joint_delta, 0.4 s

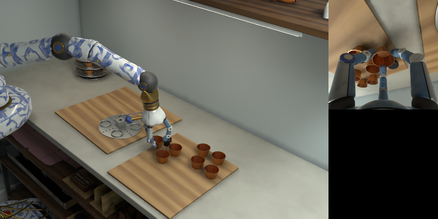R joints 51 67 -17 46 22 61 -92, 438 -558 57, 13 -9 -99, 89 44 8, 43, tips 0 -30 146, 25 14 146, -26 15 146. Torso joints 573. Base. Camera -447 -1431 917, 63 60 -50, 70 -71 4

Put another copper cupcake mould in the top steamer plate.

R393379470699515433527485t500509497i489494496m512493495 T501 B500500500
